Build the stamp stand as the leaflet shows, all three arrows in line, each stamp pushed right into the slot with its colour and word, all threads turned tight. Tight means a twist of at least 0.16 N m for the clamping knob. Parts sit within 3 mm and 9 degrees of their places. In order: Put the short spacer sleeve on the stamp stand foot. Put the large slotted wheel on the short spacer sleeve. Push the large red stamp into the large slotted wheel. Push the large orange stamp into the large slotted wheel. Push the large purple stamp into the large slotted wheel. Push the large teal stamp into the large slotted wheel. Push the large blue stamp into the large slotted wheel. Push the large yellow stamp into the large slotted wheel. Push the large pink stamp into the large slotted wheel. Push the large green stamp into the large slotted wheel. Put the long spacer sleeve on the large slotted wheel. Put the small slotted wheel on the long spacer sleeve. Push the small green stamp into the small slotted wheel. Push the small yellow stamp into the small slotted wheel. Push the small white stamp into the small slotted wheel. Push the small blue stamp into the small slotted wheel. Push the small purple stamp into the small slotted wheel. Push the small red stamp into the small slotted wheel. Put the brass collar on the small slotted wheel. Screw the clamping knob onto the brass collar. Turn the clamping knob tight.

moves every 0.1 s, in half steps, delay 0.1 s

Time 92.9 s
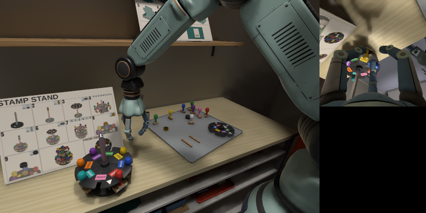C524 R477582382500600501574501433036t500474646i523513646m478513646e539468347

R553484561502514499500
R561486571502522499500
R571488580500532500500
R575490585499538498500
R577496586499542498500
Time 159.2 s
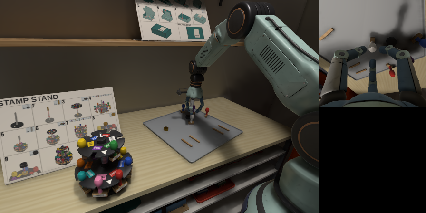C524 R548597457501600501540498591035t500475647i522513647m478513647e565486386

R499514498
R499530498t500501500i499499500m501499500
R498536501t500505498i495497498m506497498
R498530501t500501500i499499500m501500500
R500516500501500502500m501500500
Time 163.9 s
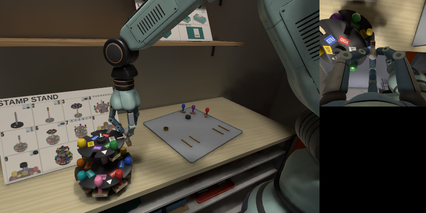C524 R471571363500600501600500498019t500483646i515509646m485508646e540463336

hold
hold
R494500496500502500500
R489500493499504498500
R481502490
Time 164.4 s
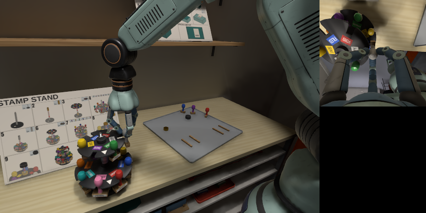C524 R470571362501600501600499497019t500483646i515509646m485508646e539464336

R476502488m513491492
R479502491
R485504495t500508497i490494495m510494495
R492504497t500503499i497498499m504498499
Rt500499500i501501500m499501500
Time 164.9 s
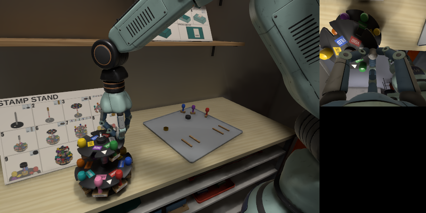C524 R465572360501600501600499497019t500482646i516509646m485508646e536466335

Rt500497500i503502500m497502500
Rt500495500i504502500m496502500
Rt500493500i506503500m494504500
Ri504502500
Rm497502500
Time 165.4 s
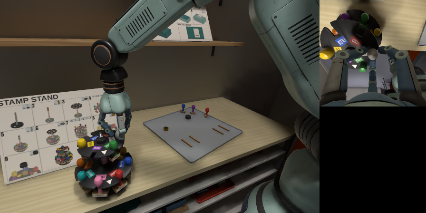C524 R465572359501600501600499497034t500475646i522512646m479512646e536466335

hold
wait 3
R503486503
R506472511
R517464528
R530464546
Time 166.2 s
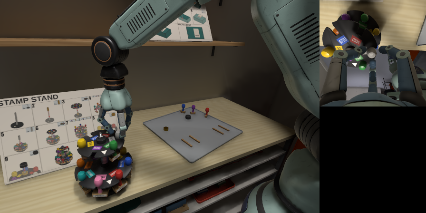C524 R466568361501600501600499497035t500474646i522512646m478513646e539464336

R543470569
R553484583500498500500
R555504590502494499500
R557522594504492500500
R554542591504490500500
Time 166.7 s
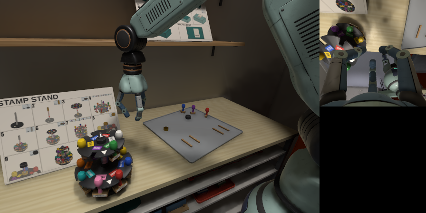C524 R479564382501600501600499500036t500474646i522512646m478513646e546462343

R552558587504488500500
R550560586506486500500
R548556587506486500500
R549550590507486502500
R553542595509484501500
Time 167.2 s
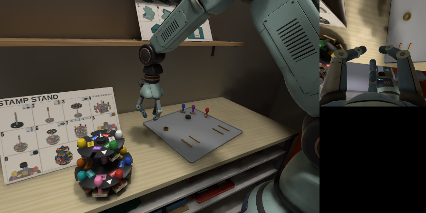C524 R495580409499600505599500513036t500474646i522512646m478513646e546468356

R554534597508484499500
R554528597506486500500
R555524599506484500500
R555520601508484499500
R555516601508486499500
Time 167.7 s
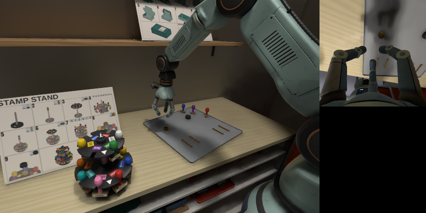C524 R508587434499599510596499527036t500474646i522512646m478513646e550476370

R555514601508486499500
R555514601506486500500
R555512601506488500500
R555512601506490500500
R555512599506492500500
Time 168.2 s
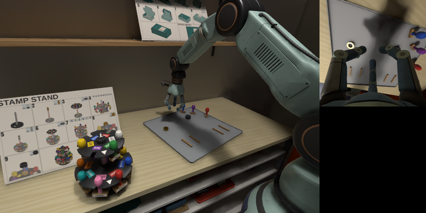C524 R524591462497599515592497538036t500474646i522512646m478513646e556488384

R553512600504494500500
R552510598
R548512589502498499500
R538512573
R529512553
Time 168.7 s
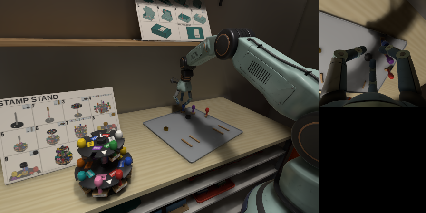C524 R538594488497599516591496542036t500474646i522512646m478513646e563510398

R517510534
R508506516
hold
hold
hold
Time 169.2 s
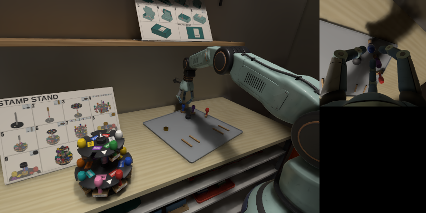C524 R541596494497598517591495542036t500474646i522512646m478513646e564517401

hold
R498514501i499500500m501499500
R498530501i500501500m500500501
R499536503t500503499i496498499m504497499
R498532501500502500500t500502500i499499500m501499500
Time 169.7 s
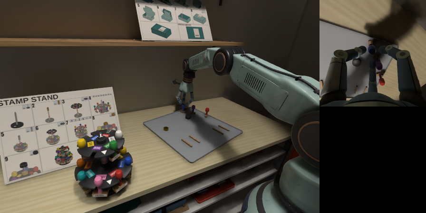C524 R541600494497598517591495542035t500474646i522513646m478513647e564520402

R500518500t500504499i495497499m506497498
R500506500t500499501i501500501m500501500
Rt500503499i496497498m505497498
Rt500503501i497498501m502498501
Ri497499501
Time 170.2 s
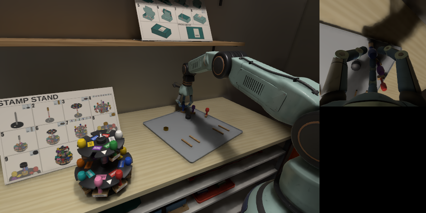C524 R541603495497598517591495541026t500478646i518510645m483510645e563521402

Rt500503501i498499501m502499501
Rt500505500i497498500m503498500
Rt500503499i497498499m504498499
Rt500506496i491495495m509495495
Rt500510495i485492492m514492492
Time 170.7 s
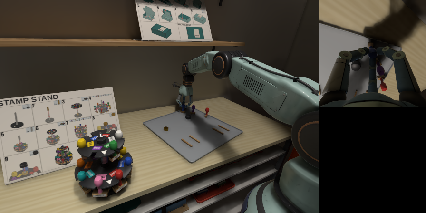C524 R541603495497598517591495541021t500481647i516509647m484509647e563521402

Rt500511495i485492492m514492492
Ri486492492
hold
hold
R492492490
R480484475
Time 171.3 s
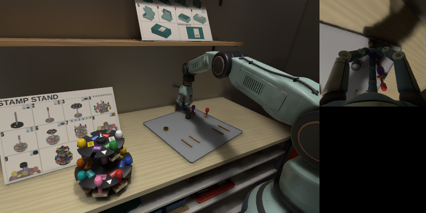C524 R541603494497598517591495541019t500482646i514509646m485508646e563520401

R463476458
R448474443
R440472431500496500500
R434470427499490498500
R431470424497484499500
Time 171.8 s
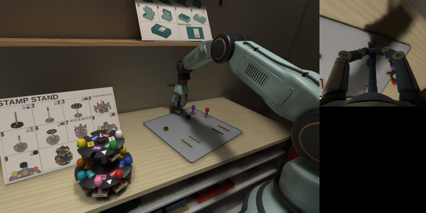C524 R528597480497598518590495543019t500482646i514509646m485508646e556500392

R425470419497478499500
R424470418497474497500
R424470418495470498500
R424470418495468498500
R422470418497464497500
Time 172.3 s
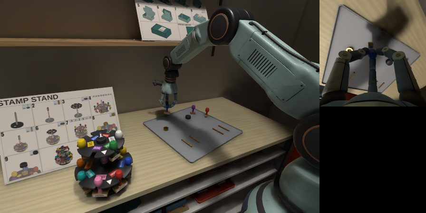C524 R507588457495599515577494564019t500482646i514509646m485508646e548487379

R422472418497462497500
R422472418496462500500
R423470420496460500500
R423470420496460500500
R421470421496460500500
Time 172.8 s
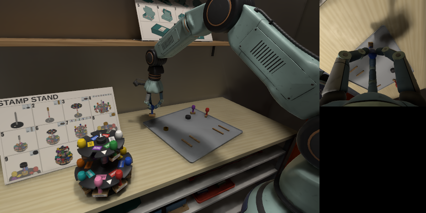C524 R486580435493599510548495587019t500482646i514509646m485508646e540481367

R421466421498458501500
R422466423498458501500
R419466422496458501500
R421468421496460501500
R426474417499462503500
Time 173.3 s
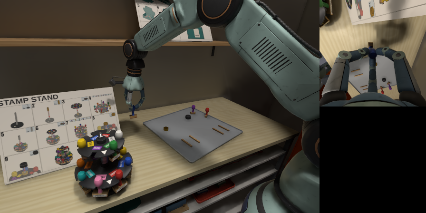C524 R463571413490599504511497599019t500482646i514509646m485508646e533480358

R426476412499462503500
R427478410499462503500
R431484408499466503500
R435488407499470503500
R441494407499474503500
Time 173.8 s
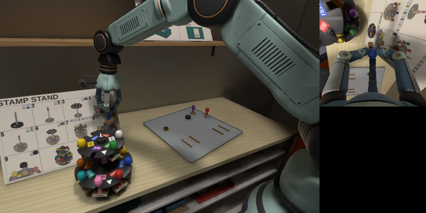C524 R444565388488599500476497597019t500482646i514509646m485508646e525481348

R450502408499476503500
R469512424499482503500
R487520443499490503500
R501522463499494503500
R509520479
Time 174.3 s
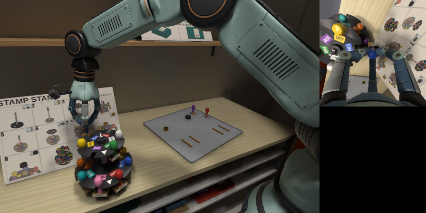C524 R434568367486599497460497592019t500482646i514509646m485508646e521481340

R507512491
hold
hold
hold
R506502498501498502500
R512502493502498506500
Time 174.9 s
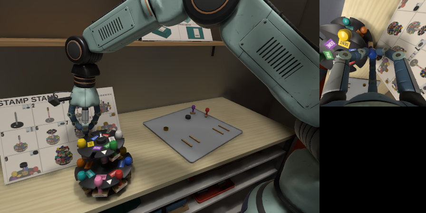C524 R435570365485599497459497591019t500482646i514509646m485508646e522479340

R519500488
R522500485501498502500
R520502486
R515504490t500507497i490493495m511494494
Rt500502499i497498498m504498498
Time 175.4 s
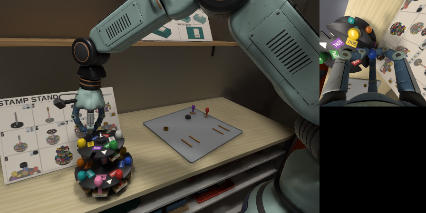C524 R440571362483598498458495591019t500482646i514509646m485508646e527474338

Rt500499500i501501500m499501500
R500500500t500497500i502502500m497502500
Rt500495500i504502500m496502500
Rt500493500i506504500m494504500
Rt500496500i505503500
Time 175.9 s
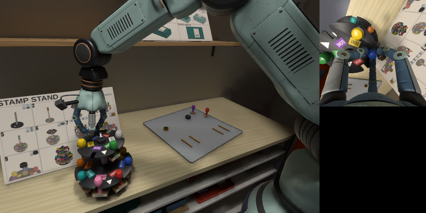C524 R441571361483599498458495591027t500477646i518511646m482510646e527474338

hold
hold
hold
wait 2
R509492507
R520484518
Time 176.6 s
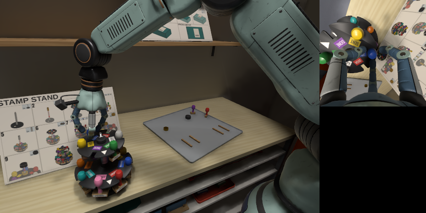C524 R441571362483599498458495591036t500474646i522513646m477513646e528473338

R535480536
R551482549
R563484560
R570486567500502500500
R578488575499508498500
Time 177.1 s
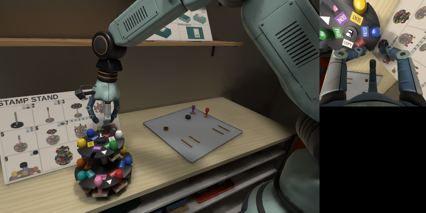C524 R454566374483598498458495591036t500474646i522513646m477513646e537467342

R583492578499512496500
R585500579500514496500
R585510579500516496500
R584526575500516496500
R580544570500518496500
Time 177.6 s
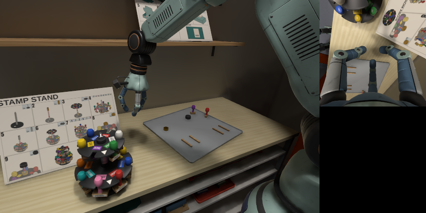C524 R477566396485599499470496595036t500474646i522513646m477513646e547464349

R574556571500520496500
R569560570500522496500
R571558576500522494500
R570548578500522496500
R572540584500524496500
